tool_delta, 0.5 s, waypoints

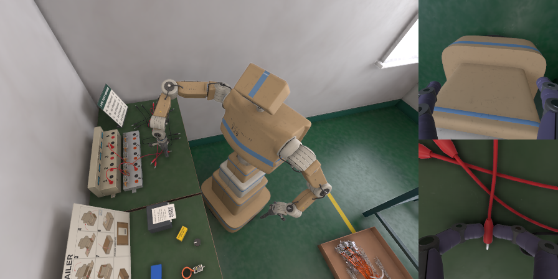R -258 1091 715, 5 100 2, -28 0 96, 9, tips 0 -13 130, 0 13 131. L 452 1389 435, -4 96 26, -74 15 -66, 126, tips 0 75 146, 0 -74 147. Base. Camera 1890, 2 80 61, 100 -2 0

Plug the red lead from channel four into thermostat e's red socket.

R502503470498504502491t500505497i500492495 L500500500500500500500
